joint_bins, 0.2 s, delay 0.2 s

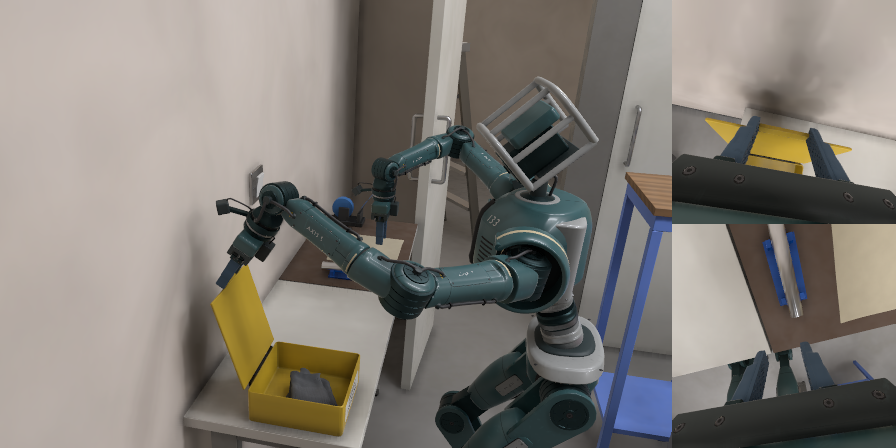R joints 120 47 -116 109 -71 80 -125, 430 -205 156, 0 1 -100, 1 -100 -1, 42. L joints 100 50 -74 68 76 -84 20, 637 392 285, 52 3 -85, 6 -100 0, 60. Torso joints 327. Base. Camera 145 1406 845, 24 -90 -37, -96 -27 3

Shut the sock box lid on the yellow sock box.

128 128 128 128 128 128 128 96 128 138 130 145 129 123 135 115 128 128 128 128
